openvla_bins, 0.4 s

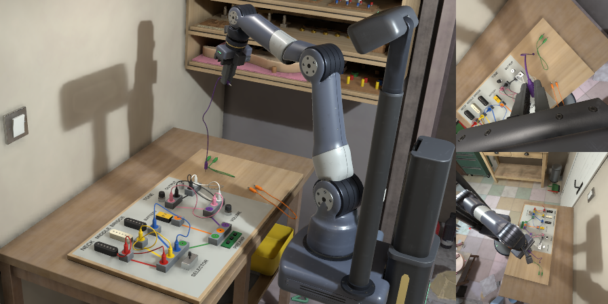R -4 -234 1984, -22 78 58, 80 -20 57, 11. Base. Camera 1035, 5 -90 -43

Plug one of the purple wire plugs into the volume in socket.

138 106 111 134 133 140 0 128 128 128
